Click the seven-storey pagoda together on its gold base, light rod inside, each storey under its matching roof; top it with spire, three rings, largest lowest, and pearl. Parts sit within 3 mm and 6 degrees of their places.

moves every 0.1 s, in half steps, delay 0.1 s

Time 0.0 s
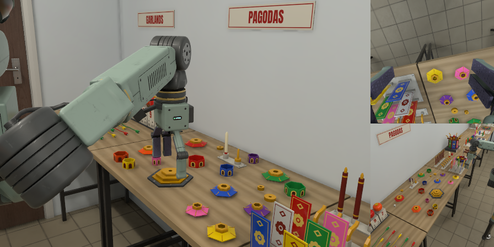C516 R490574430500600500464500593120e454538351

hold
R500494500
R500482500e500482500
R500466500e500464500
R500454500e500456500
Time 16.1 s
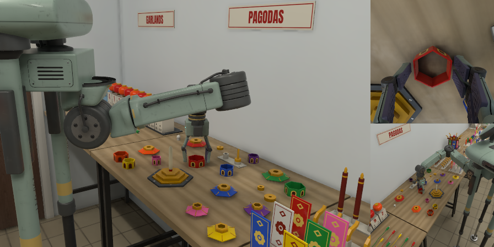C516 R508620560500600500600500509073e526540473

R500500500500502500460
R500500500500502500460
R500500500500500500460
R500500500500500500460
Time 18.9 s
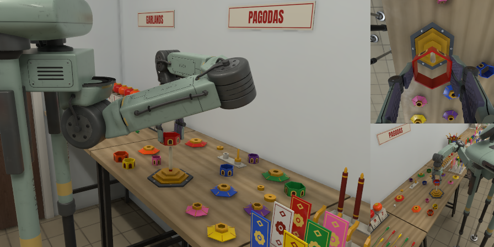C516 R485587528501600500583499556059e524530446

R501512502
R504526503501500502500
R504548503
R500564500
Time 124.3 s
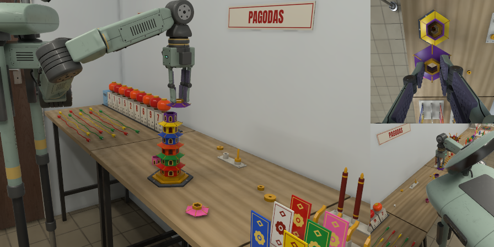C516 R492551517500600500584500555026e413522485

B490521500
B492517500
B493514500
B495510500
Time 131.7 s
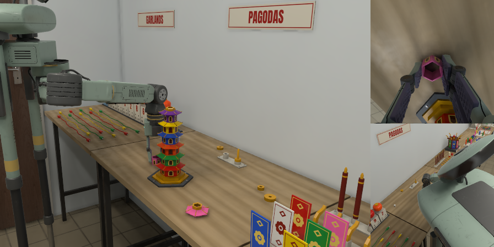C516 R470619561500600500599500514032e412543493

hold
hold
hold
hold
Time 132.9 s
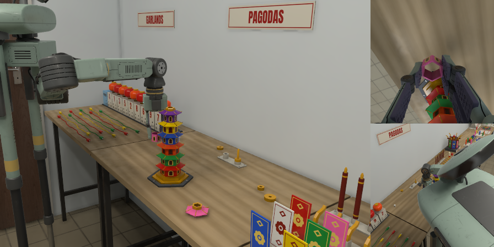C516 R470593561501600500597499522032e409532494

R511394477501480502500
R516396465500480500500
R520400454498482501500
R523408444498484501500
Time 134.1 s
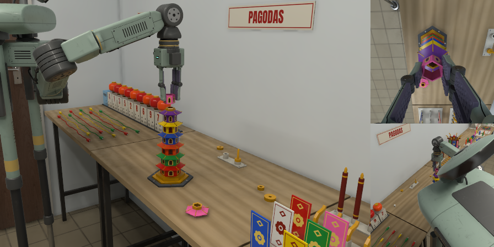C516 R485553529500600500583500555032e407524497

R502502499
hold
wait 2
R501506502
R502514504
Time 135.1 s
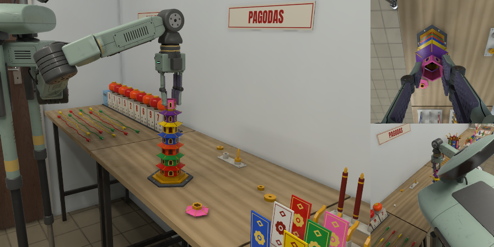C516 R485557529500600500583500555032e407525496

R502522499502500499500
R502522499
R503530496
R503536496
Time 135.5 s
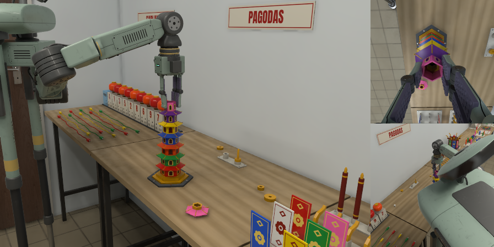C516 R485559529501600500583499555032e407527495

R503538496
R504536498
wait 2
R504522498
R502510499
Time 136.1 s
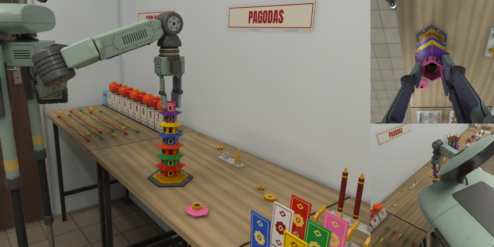C516 R485559529501600500583499555032e407527495

R502504499
R500500500500500500511
R500498500
hold
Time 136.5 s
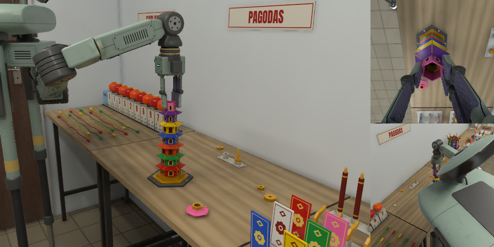C516 R485559529500600500583500555036e407527495

hold
R500498500
R500488500
R502474499501500502496
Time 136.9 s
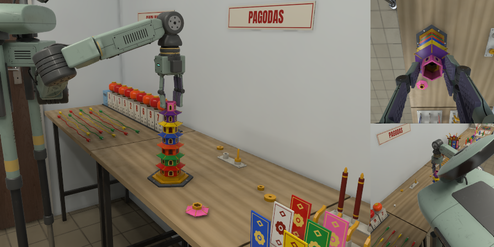C516 R485558529500600500583499555043e407527495

R504464489
R510464475498498501500
R520480447498494501500
R527502421500492500500
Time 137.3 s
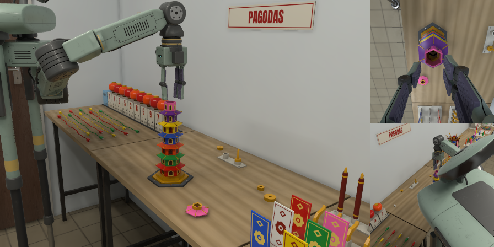C516 R487551525500600500582500557039e408523497

R531532410500492500500e505514497
R529558416498492501500e501508497
R526574427498490501500e499516494
R522584433499490498500
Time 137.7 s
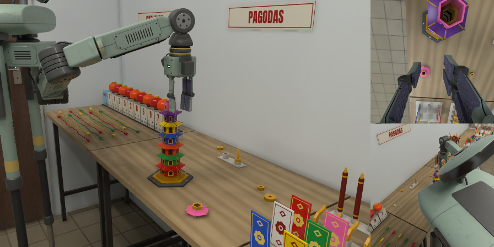C516 R494559507498600500579501562039e409526497

R522590437499492498500
R522592437500492500500
R520590438500492500500
R520590438499490498500
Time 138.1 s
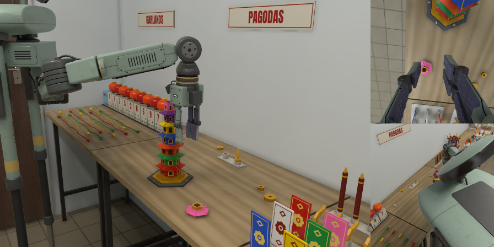C516 R499578493498600501575501567039e411534495

R521586440497490499500
R521588440497492499500
R521582444499492498500
R519574448499492498500
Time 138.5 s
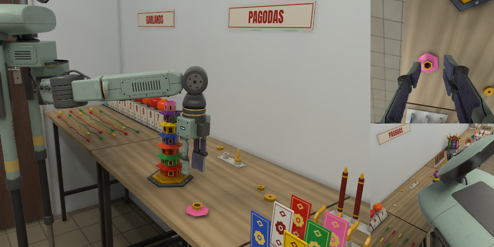C516 R504599478498600501569501572039e417547495

R512554462
R509534478497498499500
R506514490499498498500
hold
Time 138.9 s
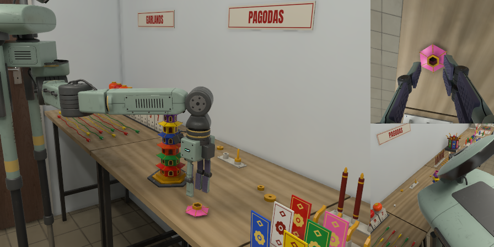C516 R506608472499600500567501574039e420551496

hold
hold
R500510500
R503524501499498498500
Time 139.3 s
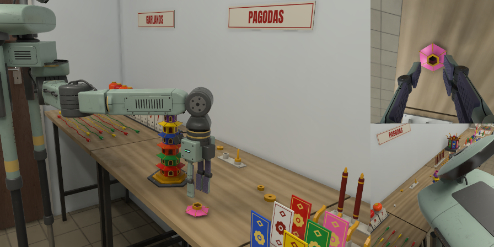C516 R506608472499600500567500574039e420551496

R503538501499496498500
R502544499
R502536499
R502520499
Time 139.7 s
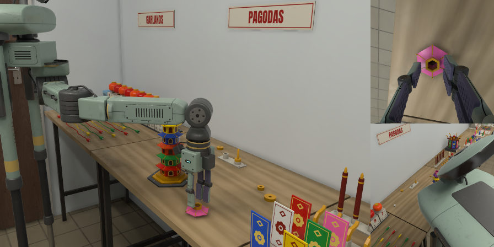C516 R507616472500600500566500575039e420555496

R500510500
hold
hold
R500498500500500500461
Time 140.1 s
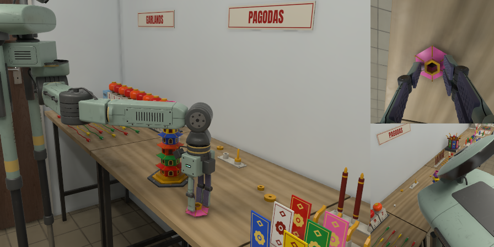C516 R507618472500600500566500575039e419556496

hold
hold
hold
hold
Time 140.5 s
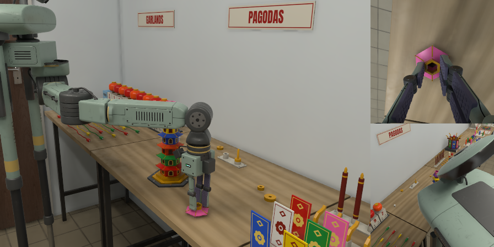C516 R507618472500600500566500575026e420556496

hold
hold
hold
hold
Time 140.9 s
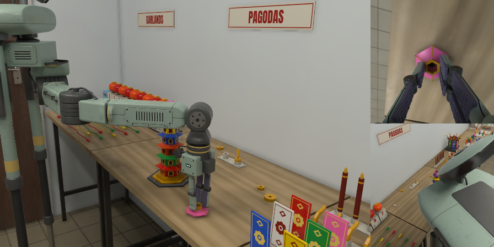C516 R507618472500600500566500575025e420556496

hold
R500486500
R499470503
R496442511
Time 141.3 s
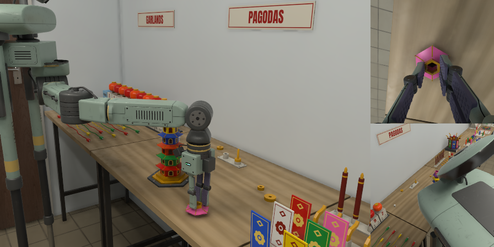C516 R507615472500600500566500575025e419555496

R492422520500502500500
R486410534500506500500
R482408549500508500500
R480410557500508500500
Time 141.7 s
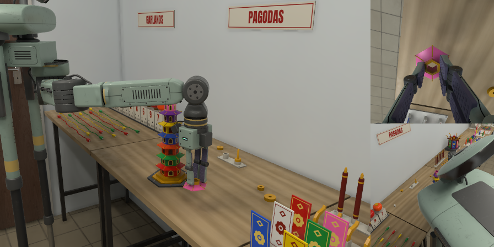C516 R504596480501600499569500573025e415545494

R479408560501510502500
R479408560503510501500
R479408560503508501500
R478410558501508502500
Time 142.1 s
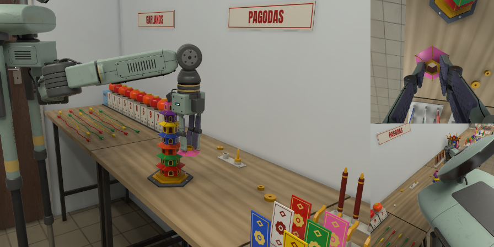C516 R500578491501600499573500568025e411537494

R479408560501510502500
R479406560501510502500
R477410561503510501500
R475424571502510499500
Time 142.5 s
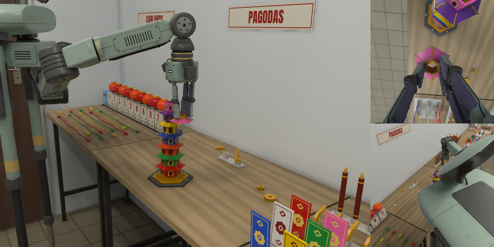C516 R495558504500600499577500563025e409526497

R472434581500510500500
R470462582501508502500
R472488581503508501500
R478502563503506501500
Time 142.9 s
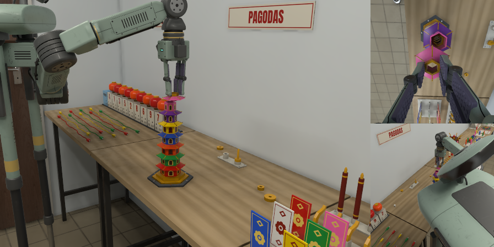C516 R487546524500600499582500557025e406517500

R486504539
R495502516
R500502504
hold
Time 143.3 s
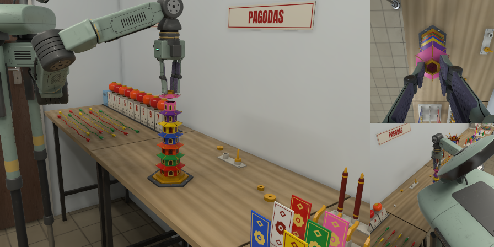C516 R485547529500600500583500556025e405517500

hold
R502508499500502500500
R502516499
R502520499
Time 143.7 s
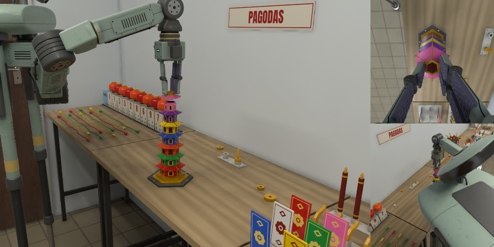C516 R485548529500600500583500555025e405517499

R502520499
R502520499
R502522499
R502530499
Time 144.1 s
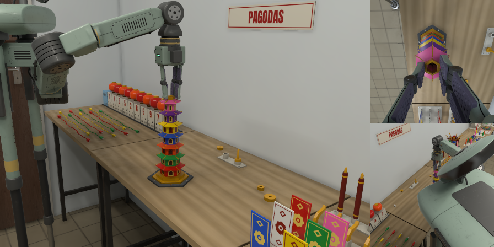C516 R485551529501600500583500555025e405519498

R503536496
hold
R503534496
hold
hold
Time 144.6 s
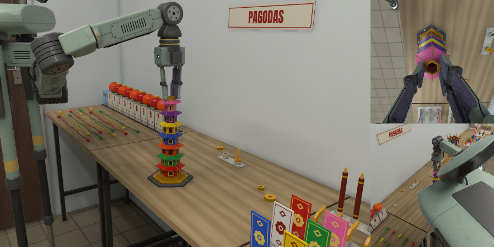C516 R485552529501600500583499555025e405519498

R501522497
R502510499
R502504499
R500500500498500501511
hold
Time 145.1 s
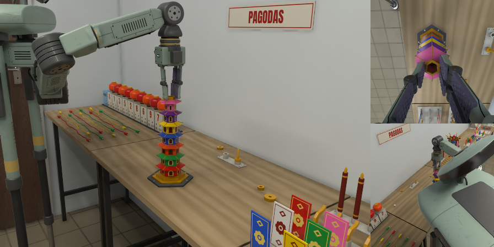C516 R486551529500600500583500555025e405519498

hold
hold
R500498500
R500488500501500502500
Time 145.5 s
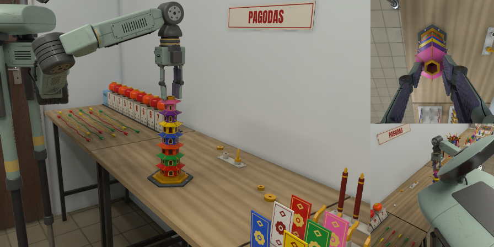C516 R485551529500600499583500555036e405519498

R500478500
R500474500501500502500
R500474500
R501486502
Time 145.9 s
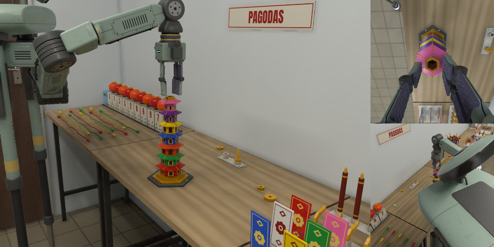C516 R485547529499600500583501555036e406517500

hold
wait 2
R499500498
hold
hold
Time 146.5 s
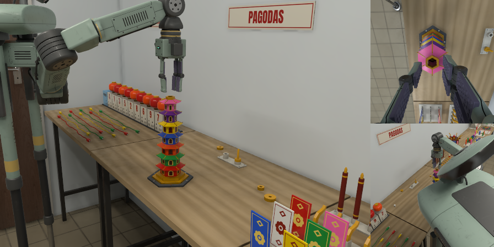C516 R485545529499600500583501555036e407516500

R501500497
hold
hold
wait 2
Re508516494
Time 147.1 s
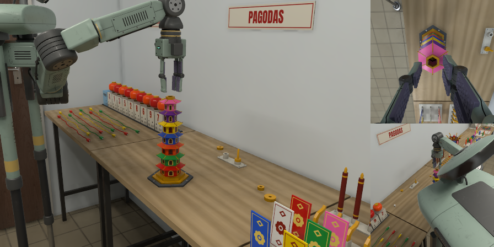C516 R486545528499600500583501555036e406516500

hold
hold
hold
hold
B501498500
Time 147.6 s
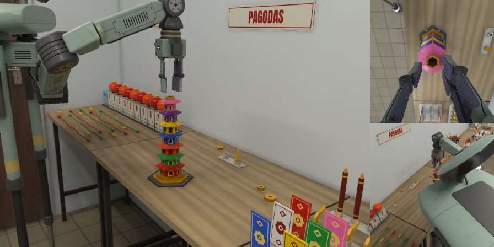C516 R485545528499600500583501555036e408518500

B503496500
B505492500
B507488500
B508485500
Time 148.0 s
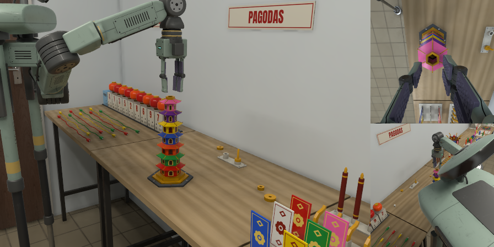C516 R487545526499600500583501555036e410518496

B511482500
B513478500
B515475500
B516472500
